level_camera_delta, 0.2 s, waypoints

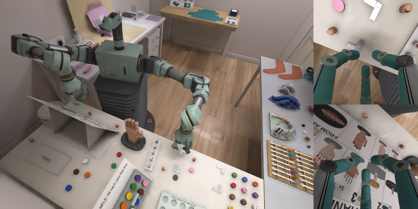R -389 620 582, 0 100 1, 94 0 -33, 23, tips 0 -20 146, 17 10 146, -17 10 146. L 169 753 402, 0 100 -2, -85 -1 -52, 28, tips 0 22 147, 19 -11 147, -19 -11 146. Base. Camera 844, 4 73 68, 100 -6 0

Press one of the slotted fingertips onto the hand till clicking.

R500500500500500500499t500500500i500500500m500500500 L554504475502454500501i500500500m500500500 B500500500
